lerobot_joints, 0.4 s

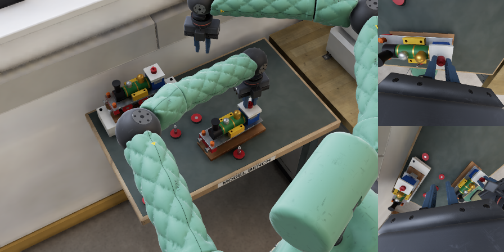R joints 97 55 -97 94 -87 88 93, 835 -388 301, 0 0 -100, -80 -59 0, 23. L joints 92 -15 -106 75 96 -74 -111, 637 -423 152, 0 0 -100, -36 -93 0, 21. Torso joints 803. Base. Camera -73 438 1552, 45 -37 -81, -67 -74 -4
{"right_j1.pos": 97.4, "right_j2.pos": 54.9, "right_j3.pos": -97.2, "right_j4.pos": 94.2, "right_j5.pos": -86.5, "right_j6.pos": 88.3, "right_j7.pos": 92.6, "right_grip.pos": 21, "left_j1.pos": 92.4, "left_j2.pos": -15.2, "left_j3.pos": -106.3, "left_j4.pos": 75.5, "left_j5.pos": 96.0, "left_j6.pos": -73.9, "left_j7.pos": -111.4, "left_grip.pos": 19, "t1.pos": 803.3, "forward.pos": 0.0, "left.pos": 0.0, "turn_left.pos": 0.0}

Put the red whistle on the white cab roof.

{"right_j1.pos": 97.6, "right_j2.pos": 54.8, "right_j3.pos": -97.1, "right_j4.pos": 94.2, "right_j5.pos": -86.5, "right_j6.pos": 88.5, "right_j7.pos": 92.6, "right_grip.pos": 21, "left_j1.pos": 91.4, "left_j2.pos": -14.8, "left_j3.pos": -105.2, "left_j4.pos": 75.6, "left_j5.pos": 95.1, "left_j6.pos": -75.0, "left_j7.pos": -146.8, "left_grip.pos": 33, "t1.pos": 801.2, "forward.pos": -0.1, "left.pos": 0.0, "turn_left.pos": 0.0}
